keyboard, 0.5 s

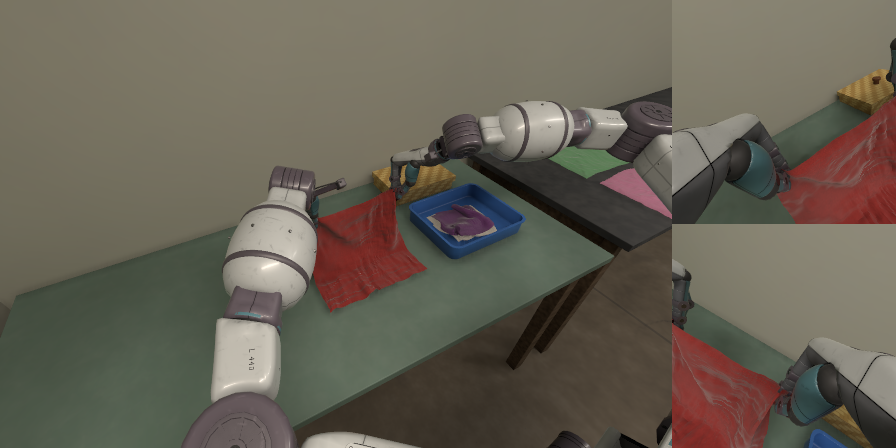R 156 563 796, -21 98 -6, -58 -8 81, 0, tips 22 50 153, 31 64 155, 6 57 153. L -93 565 680, 15 98 12, 33 6 -94, 0, tips 18 -50 154, 26 -64 155, 6 -60 152. Base. Camera 773, -4 65 76, 100 5 0

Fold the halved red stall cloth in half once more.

R> a14 f34 w31 L> a15 f34 w30
